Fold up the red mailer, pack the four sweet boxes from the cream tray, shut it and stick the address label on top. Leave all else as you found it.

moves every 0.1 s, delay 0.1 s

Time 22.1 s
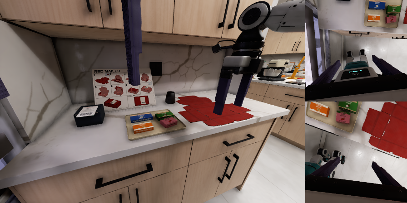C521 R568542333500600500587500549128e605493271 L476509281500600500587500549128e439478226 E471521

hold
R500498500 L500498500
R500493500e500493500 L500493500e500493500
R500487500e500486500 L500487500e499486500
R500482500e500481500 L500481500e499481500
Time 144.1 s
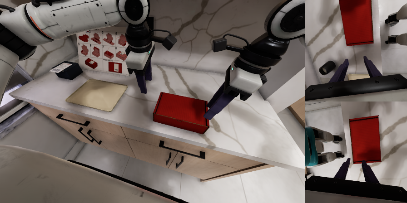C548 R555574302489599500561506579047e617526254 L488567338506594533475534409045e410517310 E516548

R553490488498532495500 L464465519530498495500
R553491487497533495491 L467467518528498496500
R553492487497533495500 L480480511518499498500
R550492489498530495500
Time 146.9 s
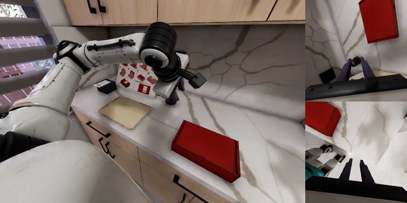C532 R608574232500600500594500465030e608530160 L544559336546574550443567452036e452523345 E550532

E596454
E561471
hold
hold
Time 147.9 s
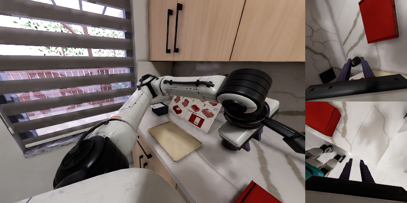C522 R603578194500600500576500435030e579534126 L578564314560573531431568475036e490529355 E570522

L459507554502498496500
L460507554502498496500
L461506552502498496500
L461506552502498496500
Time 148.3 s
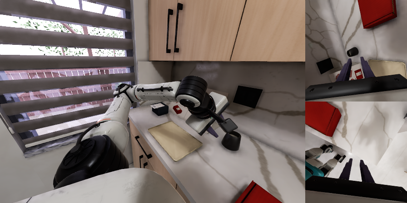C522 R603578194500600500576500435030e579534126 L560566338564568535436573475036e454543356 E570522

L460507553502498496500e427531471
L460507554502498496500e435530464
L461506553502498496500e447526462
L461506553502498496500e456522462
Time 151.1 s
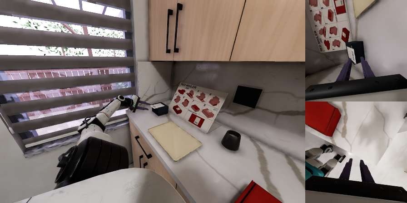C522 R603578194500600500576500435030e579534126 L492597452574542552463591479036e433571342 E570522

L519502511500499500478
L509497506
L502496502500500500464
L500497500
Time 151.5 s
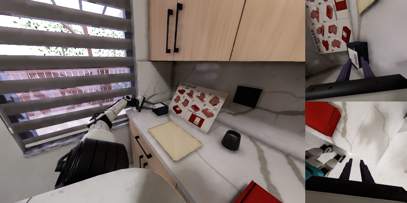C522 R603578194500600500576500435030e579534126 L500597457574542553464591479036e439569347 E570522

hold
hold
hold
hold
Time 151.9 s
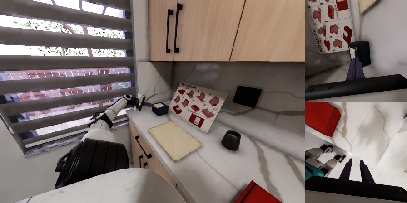C522 R603578194500600500576500435030e579534126 L501596457574541553464591480000e439569347 E570522

L499502500
L500495500
L501485501
L500471500
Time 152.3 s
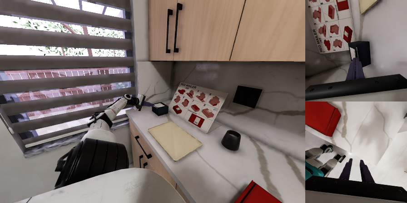C522 R603578194500600500576500435030e579534126 L501593457574542553464591479000e439567347 E570522

L496461497
L487454492
L482454484
L498470470499501502500
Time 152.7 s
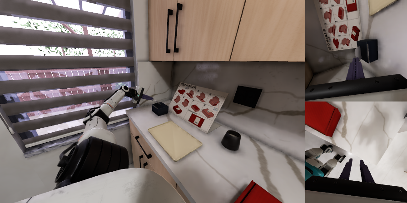C522 R603578194500600500576500435030e579534126 L497577455574542553463591479000e436564347 E570522

L520488456499502503500e478512482
L531496449499502503500e480514481
L532497447498502503500e482508483
L533498446497503504500e486504487
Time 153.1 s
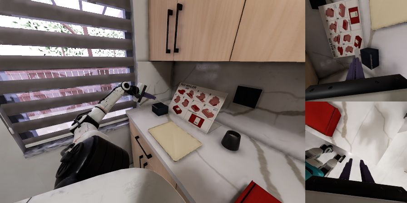C522 R603578194500600500576500435030e579534126 L506570433572547551458588478000e425568338 E570522

L533499446497503504500e490501491
L533498446498503504500e493499494
L533498445498503503500e496497497
L533498445497503503500e499494501
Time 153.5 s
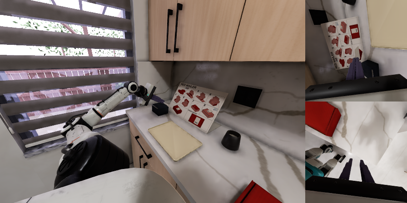C522 R603578194500600500576500435030e579534126 L521569410570553548452585477000e421567335 E570522

L533498446497503504500e505492507
L533498446497503504500e507491510
L533497447497503504500e513488515
L532497447498503504500e517485518
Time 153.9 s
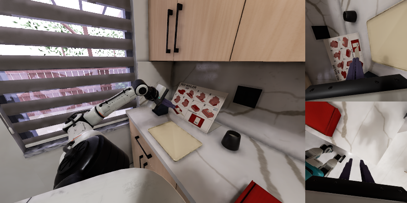C522 R603578194500600500576500435030e579534126 L533568389569558544447581475000e423564337 E570522

L532498447498503504500e523482521
L532498447497503504500e527478523
L532497447497503504500e536476525
L532497447498502504500e543472525
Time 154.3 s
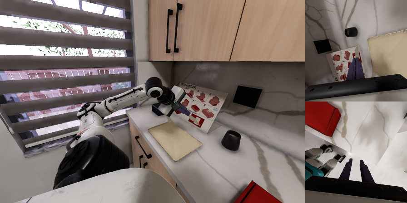C522 R603578194500600500576500435030e579534126 L549566362566564539441577475000e437554349 E570522

L532497447498502504500
L532497447498502504500
L531498447497502504500
L531497448497502504500
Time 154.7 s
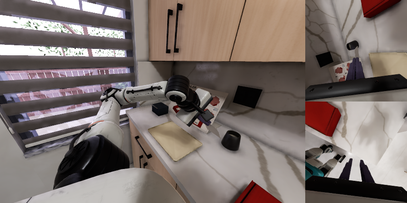C522 R603578194500600500576500435030e579534126 L561565342563568537436573475000e454542356 E570522

L532497448498503504500
L532497447498503504500e564465489
L530497449498502503500
L519497467499502502500
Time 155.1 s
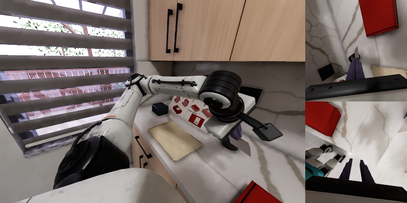C522 R603578194500600500576500435030e579534126 L577563316560573532431568474000e490523353 E570522

L506499488
L500500500
hold
hold
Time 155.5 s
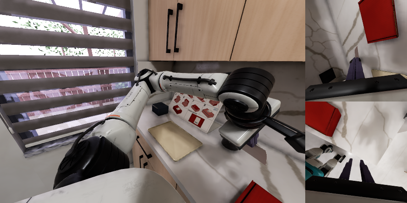C522 R603578194500600500576500435030e579534126 L578563313559574531430567475000e493522352 E570522

hold
L500500500 B497500502
B487500508
B472500517
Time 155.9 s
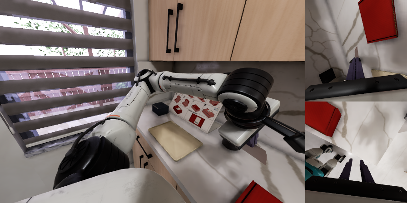C522 R603578194500600500576500435030e578534126 L578564313559574531430567475000e492522352 E570522

B458499526
R497498500 L496498500 B449498532
B444498535
B444498535
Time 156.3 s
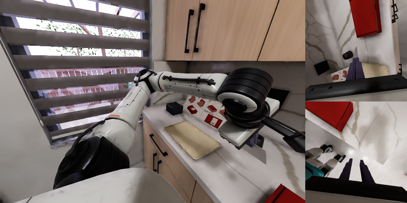C522 R603578194500600500576500435030e581534126 L578563314560574531430567475000e498522353 E570522

B449499532
B459499527
B471499519
L503501500 B486500509
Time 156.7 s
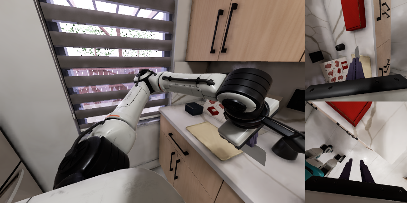C522 R603578194500600500576500435030e581534126 L578563314560574531430567475000e496522353 E570522

hold
hold
hold
hold
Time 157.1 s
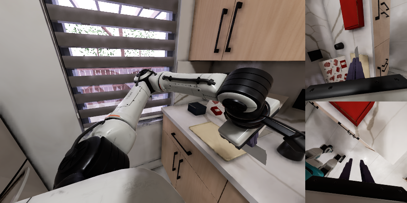C522 R603578194500600500576500435030e579534126 L578563313560574531430567475000e493522352 E570522

hold
R500500500
hold
hold
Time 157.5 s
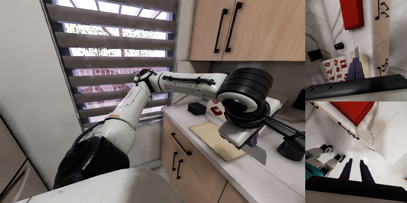C522 R603578194500600500576500435030e579534126 L578563313560574531430567475000e493522352 E570522

E497500
E481504
E454509
E421516
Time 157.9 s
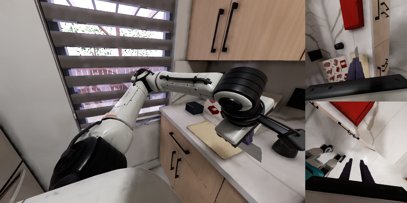C523 R605578202500600500581500441030e586534133 L572563319557574535432567470000e484522351 E566523

E391522
E368527
E354530
E350530
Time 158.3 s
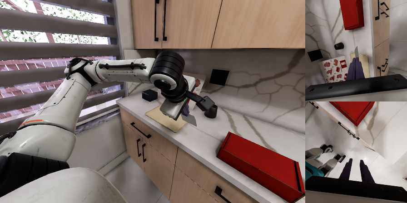C529 R603575259500600500600500490030e621531190 L515560344531574559456567440000e423519327 E535529

E357529
E374525
E400520
E433513
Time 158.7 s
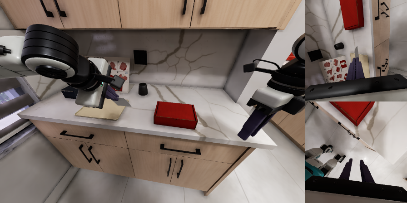C536 R568572311500600500589500546030e621529264 L448558334494574567496567426000e380516270 E502536

hold
hold
hold
hold
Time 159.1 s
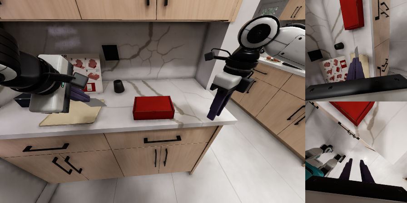C537 R557572320500600500582500557030e616528279 L435557327486574566506567426000e376516255 E495537

hold
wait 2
R489500517502499502500 L522504512504500500500
R478500534504499503500 L545507523508500500500
R475502542505499504500 L554510529508501501500
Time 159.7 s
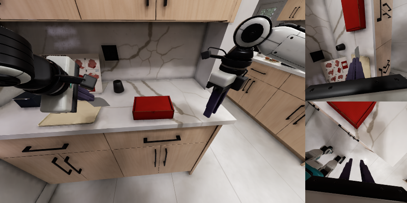C537 R554572325498600502582500557030e615528281 L442558331486571569506570429000e378515259 E495537

R476501541506499504500 L553509528509501501500e545493541
R475499539506498504500 L552508526510501500500
R474500540506498504500 L553508527509501500500
R474501541507499504500e477498515 L553509528509501500500
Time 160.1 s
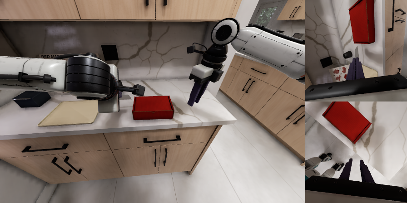C537 R541572344491599510580501559030e602528291 L468562344485560578504580440000e404513281 E495537

R475501541507499504500e476497514 L553509528509501500500
R475499540506498504500 L552508527510501500500
R475500540506498504500 L552508527510501500500e552511516
R475501541507499504500 L549513525509501500500e550513512
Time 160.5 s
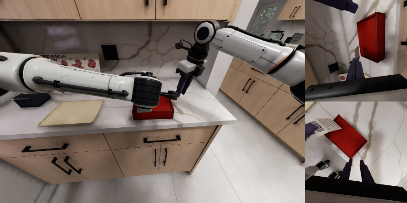C537 R530572362485597517579501561030e590527297 L491566356485549586503587451000e428517290 E495537

R475501540507499504500 L543517522508502500500e544516508
R474503537506499504500 L526524514
R472506532505499503500 L510531505502501499500
R471511523504499502500 L502529498
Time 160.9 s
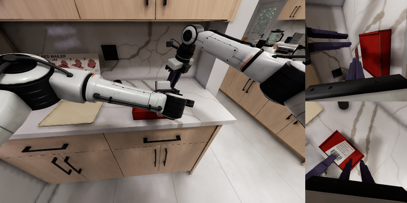C537 R519574378480595524578501563030e575528302 L503577362486542590502591458000e441525293 E495537

R471516513 L500523494
R474519505502500501500 L501519492503500500500
R475520501 L501518492505500501500
R475520499 L501516493505500501500
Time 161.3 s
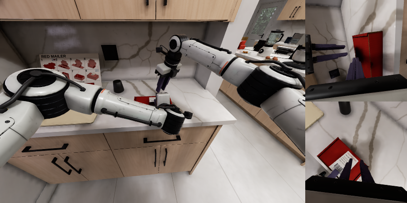C537 R509580381478594526577500563030e567531304 L503585360486539591503592461000e443530294 E495537

R477521498 L499513496505500500500
R486521498 L500508498
R495521499e503507499 L500502499
R500517500
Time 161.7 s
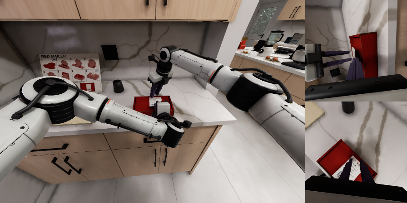C537 R501591380479594526578500563030e563536305 L503589358486534593502594466000e445534294 E495537

R500511500 L500499500500500500514
R500506500 L500498500
L500498500
hold
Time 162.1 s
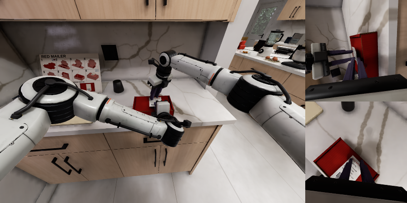C537 R500593380478594527577500563030e563537305 L503589359486534593502594466014e445534295 E495537

L500499498
L500499490e501497500
L501500480e505495499
L502504473e507499499
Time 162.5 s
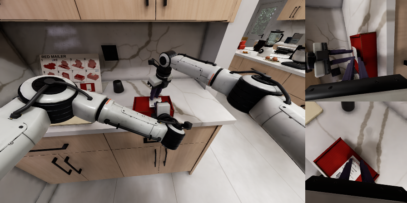C537 R500593380478594527577500563030e563537305 L504589354486534593502594466014e445533295 E495537

L502509474
L501517487
R500505499 L500525501
R501505496 L499521507
